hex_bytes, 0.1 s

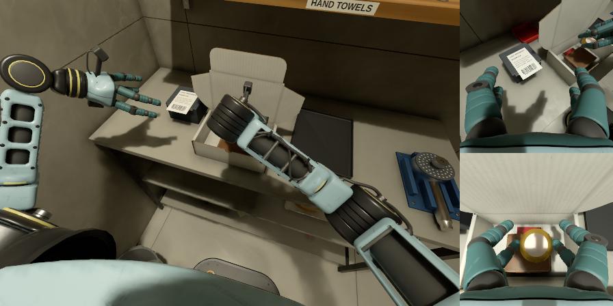R 48 395 397, 21 71 67, 95 0 -30, 69, tips 19 -42 131, 19 43 131, -19 34 132, -19 -35 131. L -237 325 431, 66 57 49, 59 0 -81, 112, tips 19 66 131, 19 -66 131, -19 -66 131, -19 66 131. Base. Head 16 54. Camera 505, 0 81 59, 100 0 0

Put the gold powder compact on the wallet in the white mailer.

7BC7B084A7DD80E82561E800800800800800800800800800800800800800800800800800800000800800800800800800800800800800800800800800800800800
